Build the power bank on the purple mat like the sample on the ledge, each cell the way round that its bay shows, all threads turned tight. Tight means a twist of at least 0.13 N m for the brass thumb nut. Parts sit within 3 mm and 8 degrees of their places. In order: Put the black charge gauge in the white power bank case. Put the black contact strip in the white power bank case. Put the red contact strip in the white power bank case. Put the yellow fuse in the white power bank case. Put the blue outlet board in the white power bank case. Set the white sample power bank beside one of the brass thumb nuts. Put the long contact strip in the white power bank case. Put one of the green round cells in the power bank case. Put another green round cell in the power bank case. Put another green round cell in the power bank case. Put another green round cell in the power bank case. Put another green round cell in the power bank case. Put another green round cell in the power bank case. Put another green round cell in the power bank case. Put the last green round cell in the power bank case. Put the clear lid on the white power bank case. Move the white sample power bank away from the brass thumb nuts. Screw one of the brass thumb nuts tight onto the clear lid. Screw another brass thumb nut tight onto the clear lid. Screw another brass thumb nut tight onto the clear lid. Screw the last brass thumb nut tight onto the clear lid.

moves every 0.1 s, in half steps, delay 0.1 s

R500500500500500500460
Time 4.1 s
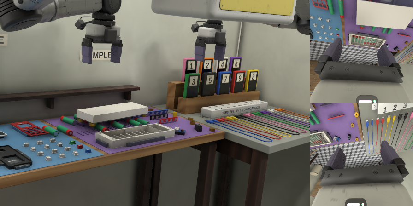C513 R553546632500600500574500567094e633501612 L465549579500600500574500567094e420510511

R505502502497500497460 L498494496
R512504503490498491460 L498482490
R523508508482498484500 L494460481
R533512512474498474500 L492438471e475468487
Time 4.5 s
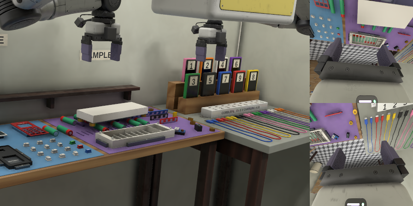C513 R555547633504600495574500568094e632501612 L464546578500600500574500567094e419510510

R538512512470496471500 L489426464e461440486
R533510510474496474460e479498516 L488424462e457420486
R525506509481498480460e486486517 L489434465e466428486
R518504507488498488460e490486513 L493446473
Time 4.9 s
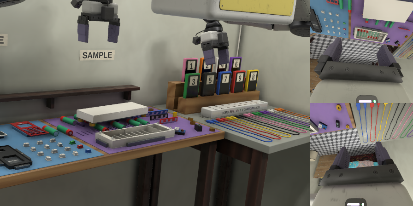C513 R562549635521595477572501569069e628503615 L462533571500600500574500567094e412498507

R510502502495500493460 L497462482
R503500501498500496465 L497476488e489472494
R500500500 L498488494
L497494499
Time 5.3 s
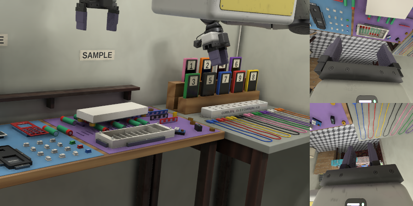C513 R564550636527592472572500570029e627501616 L461523567500600500574500567094e408490505

hold
hold
hold
B500505505
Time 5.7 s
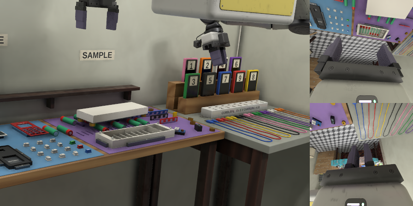C513 R564550636527592472572500570016e627501616 L461523567500600500574500567094e408489505

B500518516
B500531527
B501535531
B501527524
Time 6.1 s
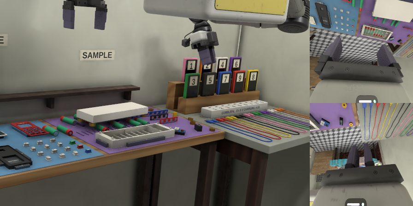C513 R550550631529592473568500573016e616501615 L451523556500600500570500571094e403489495

hold
hold
hold
hold
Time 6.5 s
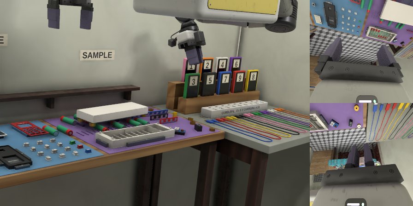C513 R543550628530592475566499575016e606501614 L446523551500600500568500573094e398489484

L496500495
hold
hold
hold
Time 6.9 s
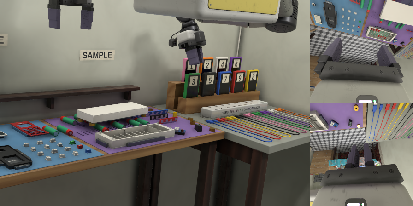C513 R543550628530592474566500575016e606501614 L445523551500600500568500573094e398489485

hold
R502500488504508505512e515480500
R505500472510518509500
R513502449521536517500
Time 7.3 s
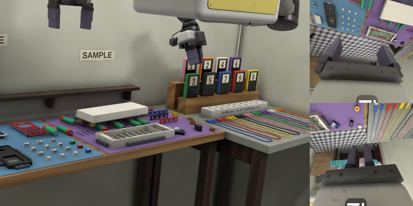C513 R543550627526593475569500573016e607500614 L445523551500600500568500573094e398489485

R515510428529552522500
R516530417536560524500
R514556417536558522500
R510586441524538516500
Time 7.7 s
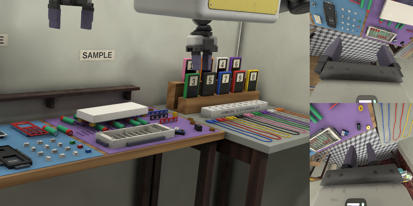C513 R545553614508599489588498547028e620485611 L445523551500600500568500573094e398489485

R504610470510518509500
R500610491
R501596497
R500576500
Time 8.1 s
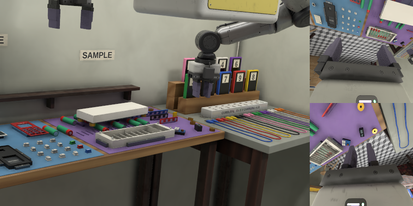C513 R547577606500600500596500529028e621494607 L445523550500600500568500573094e398489485

R500558500
R501536502
R501518502
R500508500
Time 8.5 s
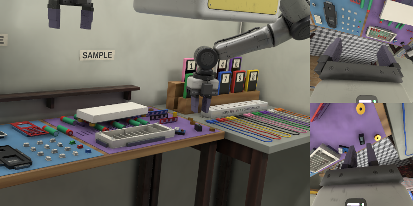C513 R547588606500600500595500530028e620504604 L445523550500600500568500573094e398489485

R500504500
hold
hold
R500514500
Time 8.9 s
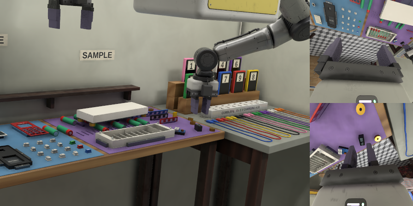C513 R547588606500600500595500530028e619505603 L445523551500600500568500573094e398489485

R500530500
R499544498
R500546500502500499500
R500534500
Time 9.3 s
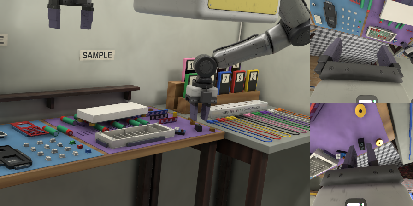C513 R547595606500600500596500530028e618509602 L445523551500600500568500573094e398489485

R500520500
R501508502
hold
hold
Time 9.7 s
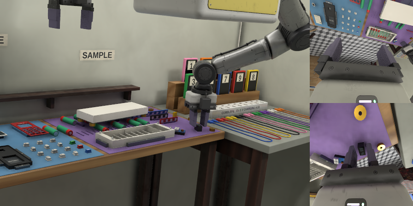C513 R547599606500600500595500530028e617512600 L445523551500600500568500573094e398489485

R500500500500500500472
hold
hold
hold
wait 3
